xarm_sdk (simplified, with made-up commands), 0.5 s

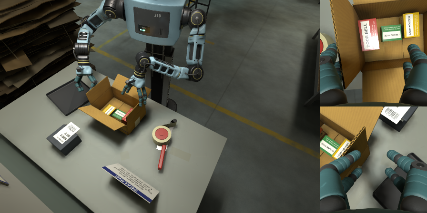R 442 -298 176, 60 19 -78, 30 -95 0, 43, tips 19 -29 131, 19 30 131, -19 30 131, -19 -30 131. L 435 -12 187, 37 -16 -92, -40 -92 0, 112, tips 19 66 131, 19 -67 131, -19 -67 131, -19 66 131. Base. Camera 1009 254 914, -60 -12 -79, -25 97 4
right.set_servo_cartesian([442.4, -298.1, 176.5, 179.7, -39.0, 17.8])
right.set_gripper_position(330)
right.move_thumb(18.7, -29.2, 131.2)
right.move_index(18.6, 30.4, 131.5)
right.move_middle(-18.6, 29.8, 131.0)
right.move_ring(-18.6, -30.1, 131.3)
left.set_servo_cartesian([435.4, -11.7, 186.9, 179.8, -23.6, -23.2])
left.set_gripper_position(850)
left.move_thumb(18.6, 66.1, 131.1)
left.move_index(18.6, -66.9, 130.7)
left.move_middle(-18.6, -67.4, 130.5)
left.move_ring(-18.6, 66.1, 131.0)
base.move(0.0, 0.0, 0.0)

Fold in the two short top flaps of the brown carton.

right.set_servo_cartesian([469.1, -214.0, 165.9, 180.2, -35.6, 17.9])
right.set_gripper_position(346)
right.move_thumb(18.6, -31.6, 131.2)
right.move_index(18.6, 30.3, 131.5)
right.move_middle(-18.6, 30.1, 131.1)
right.move_ring(-18.6, -29.9, 131.7)
left.set_servo_cartesian([421.1, -55.5, 185.6, 179.8, -24.0, -23.2])
left.move_index(18.6, -65.9, 130.7)
left.move_middle(-18.6, -64.8, 131.3)
left.move_ring(-18.6, 66.2, 131.0)
